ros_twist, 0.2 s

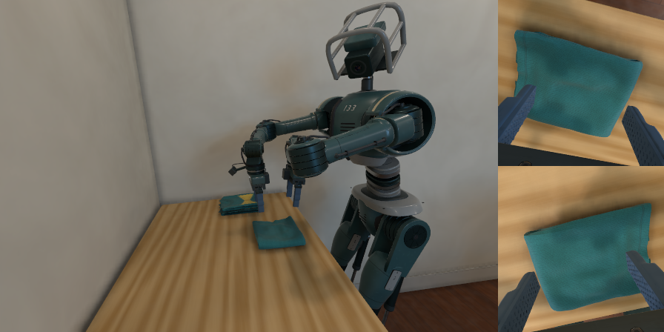R 442 9 146, -4 -4 -100, 0 -100 4, 88. L 314 5 149, 13 -3 -99, 0 100 -3, 88. Base. Camera 542 917 510, -8 -97 -23, -99 10 -7

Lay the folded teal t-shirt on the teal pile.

right_twist: {linear: {x: -0.001, y: 0.065, z: -0.037}, angular: {x: -0.10, y: -0.02, z: 0.00}}
right_gripper: {position: 0.078}
left_twist: {linear: {x: -0.002, y: 0.070, z: -0.038}, angular: {x: -0.11, y: 0.01, z: -0.02}}
left_gripper: {position: 0.078}
cmd_vel: {linear: {x: 0.000, y: 0.000}, angular: {z: 0.00}}
